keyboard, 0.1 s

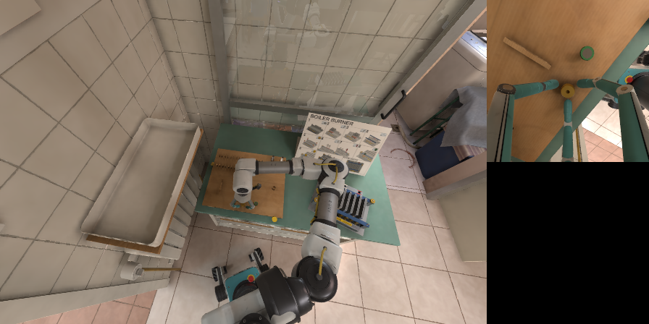R -5 970 301, 0 100 0, -11 0 -99, 37, tips 0 -25 199, 22 12 199, -21 12 199. Base. Camera 991, 0 86 50, 100 0 0

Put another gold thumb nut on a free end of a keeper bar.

> x6 thumb 0 6 0 index -3 -2 0 middle 4 -3 0
